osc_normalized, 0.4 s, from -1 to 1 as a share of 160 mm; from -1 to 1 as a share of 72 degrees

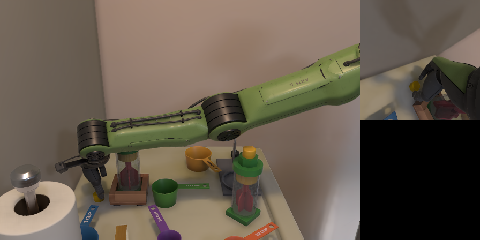R 362 -728 34, -13 9 -99, -47 -88 -2, 23, tips 15 21 124, 15 73 126, 6 44 74, -10 40 66. Base. Camera 843 -154 553, -76 -50 -41, -55 84 0

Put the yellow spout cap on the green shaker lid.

[0.000, 0.000, -0.066, 0.000, -0.001, 0.014, 0.72, -0.001, 0.012, 0.000, 0.001, -0.017, -0.002, 0.000, 0.000, 0.000, 0.000, 0.000, 0.000, 0.000, 0.000, 0.000]
